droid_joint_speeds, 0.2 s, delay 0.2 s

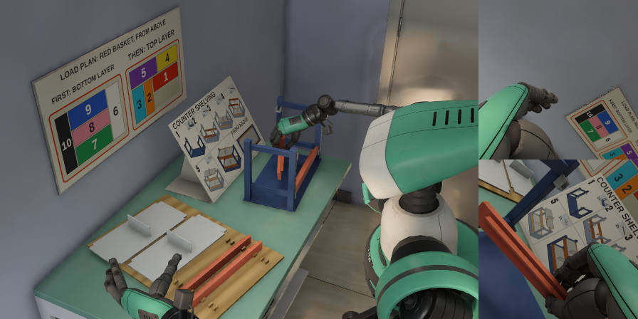R joints 97 118 -99 86 135 -43 -73, 345 -673 923, 28 -12 -95, 94 25 24, 8, tips 16 35 124, 20 59 125, 4 56 125, -12 55 121, -27 57 110. L joints 39 24 9 109 76 -64 65, 572 186 1191, 17 -98 5, -98 -17 6, 96, tips 15 12 123, 21 -106 124, 4 -106 125, -13 -107 122, -28 -104 102. Torso joints 230. Base. Camera 314 899 1886, 9 -84 -54, -99 -10 -2

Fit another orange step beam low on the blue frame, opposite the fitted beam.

[0.18, 0.14, -0.30, 0.22, 0.10, 0.61, 0.08, 1.00, 0.000, 0.000, 0.000, 0.000, 0.000, 0.000, 0.000, 0.000, 0.000, 0.000, 0.000, 0.000, 0.000, 0.000, 0.000, 0.00, 0.00, 0.00, 0.00, 0.00, 0.00, 0.00, 0.00, 0.000, 0.000, 0.000, 0.000, 0.000, 0.000, 0.000, 0.000, 0.000, 0.000, 0.000, 0.000, 0.000, 0.000, 0.000, 0.000, 0.000, 0.000, 0.00]
